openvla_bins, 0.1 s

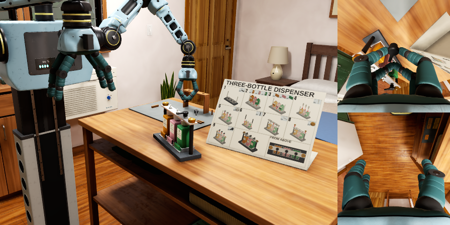R -197 -55 708, -1 95 31, 74 -20 64, 112, tips 19 -66 131, 19 66 131, -19 66 131, -19 -66 131. L 82 -66 1397, -2 99 13, 100 3 -4, 17, tips 18 16 130, 19 -17 131, -19 -5 126, -19 5 127. Base. Camera 548, 1 -95 -31

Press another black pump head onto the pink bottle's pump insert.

128 128 128 128 128 128 255 128 128 128 128 128 128 128 128 128 128 128 128 121 130 109 124 151 137 4 128 128 128 128 128 128 128 128 128 128 128 128 128 128 128
